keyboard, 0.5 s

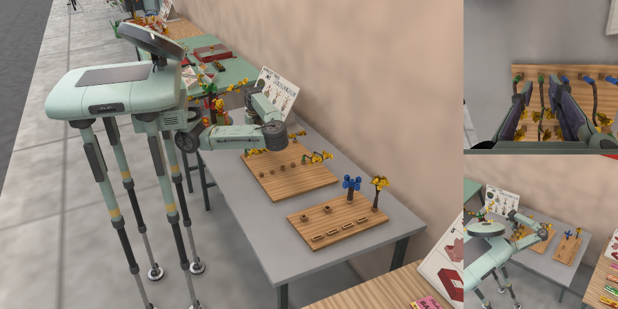R 38 962 1567, -1 100 4, 94 0 35, 30. Base. Camera 1070, -5 56 83, 100 8 0

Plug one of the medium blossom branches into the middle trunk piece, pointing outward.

> a1 f19 s1 e1
